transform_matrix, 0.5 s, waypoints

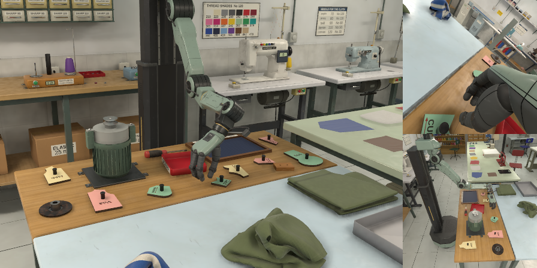R 698 -231 40, 0 -7 -100, 9 -99 7, 25, tips 20 34 149, 31 78 150, 8 78 150, -13 49 80. Base. Camera 1879 -995 679, -80 50 -32, 53 85 2
matrix: 0.996 0.088 0.004 0.698 0.088 -0.994 -0.069 -0.231 -0.002 0.069 -0.998 0.040; gripper: 0.025; thumb: 0.020 0.034 0.149; index: 0.031 0.078 0.150; middle: 0.008 0.078 0.150; ring: -0.013 0.049 0.080
base: 0.000 0.000 0.000

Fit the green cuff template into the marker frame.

matrix: 0.996 0.089 0.004 0.702 0.089 -0.994 -0.069 -0.221 -0.002 0.069 -0.998 0.065; ring: -0.013 0.048 0.079
